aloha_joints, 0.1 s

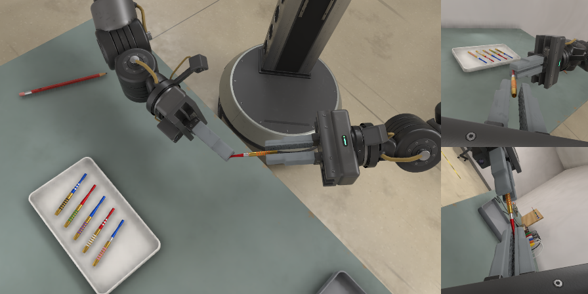R joints 87 67 -113 96 26 21 -165, 643 -324 123, 65 76 4, 22 -24 95, 3. L joints 77 -13 -47 40 -54 11 42, 644 -249 141, 6 -97 -25, -100 -7 2, 13. Torso joints 570. Camera 875 -381 636, -42 9 -90, -4 99 11
[1.352, -0.220, -0.821, 0.699, -0.941, 0.189, 0.733, 0.11, 1.523, 1.170, -1.972, 1.682, 0.458, 0.360, -2.874, 0.03, 0.570]

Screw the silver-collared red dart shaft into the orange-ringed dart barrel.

[1.353, -0.220, -0.822, 0.702, -0.939, 0.187, 0.731, 0.00, 1.524, 1.170, -1.972, 1.681, 0.457, 0.361, -2.874, 0.00, 0.570]
